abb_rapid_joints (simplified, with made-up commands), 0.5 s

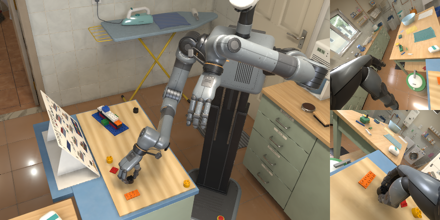R joints 4 12 -11 91 -16 -68 54, 564 -311 51, 1 1 -100, 81 -59 0, 23, tips 17 25 123, 25 66 124, 6 64 125, -13 41 58. L joints 104 40 -62 75 -107 91 -124, 593 -44 538, 0 0 -100, -100 0 0, 96, tips 17 13 122, 29 -106 123, 6 -107 125, -18 -107 121. Torso joints 830. Camera 1415 114 1191, -75 -25 -62, -35 93 5
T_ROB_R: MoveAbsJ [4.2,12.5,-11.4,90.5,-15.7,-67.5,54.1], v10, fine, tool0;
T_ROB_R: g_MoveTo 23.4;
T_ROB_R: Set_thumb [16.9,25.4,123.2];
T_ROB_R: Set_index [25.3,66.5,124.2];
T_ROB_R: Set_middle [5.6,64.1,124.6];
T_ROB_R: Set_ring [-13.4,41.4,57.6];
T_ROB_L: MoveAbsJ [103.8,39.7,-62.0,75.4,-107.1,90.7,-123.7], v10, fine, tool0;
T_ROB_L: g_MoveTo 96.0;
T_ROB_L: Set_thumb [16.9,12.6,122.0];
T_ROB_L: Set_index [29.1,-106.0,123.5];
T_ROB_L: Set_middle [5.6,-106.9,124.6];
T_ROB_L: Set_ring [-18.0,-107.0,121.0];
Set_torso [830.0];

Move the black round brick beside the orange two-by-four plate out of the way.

T_ROB_R: MoveAbsJ [0.5,12.0,-11.9,92.6,-17.0,-66.1,54.7], v50, fine, tool0;
T_ROB_R: g_MoveTo 8.0;
T_ROB_R: Set_thumb [19.9,51.4,114.2];
T_ROB_R: Set_index [24.3,53.5,120.2];
T_ROB_R: Set_middle [5.6,50.1,118.6];
T_ROB_R: Set_ring [-13.3,42.0,56.2];
T_ROB_L: MoveAbsJ [103.8,39.8,-62.0,75.5,-107.1,90.7,-123.6], v10, fine, tool0;
